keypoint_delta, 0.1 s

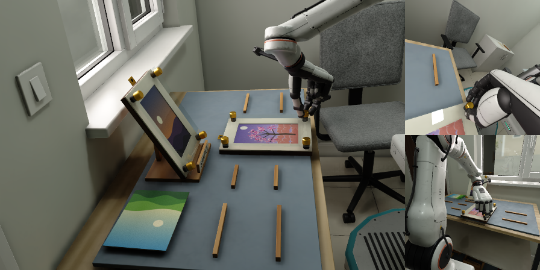R 274 562 1175, -3 100 0, 82 2 56, 14, tips 20 48 177, 34 83 177, 9 83 177, -14 61 80, -31 59 72. Base. Camera 632, -5 47 88, 99 10 0

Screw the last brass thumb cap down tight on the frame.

R500500502510501507491501486t501512496i499495499m500495498r500500500l501500500 B500500500
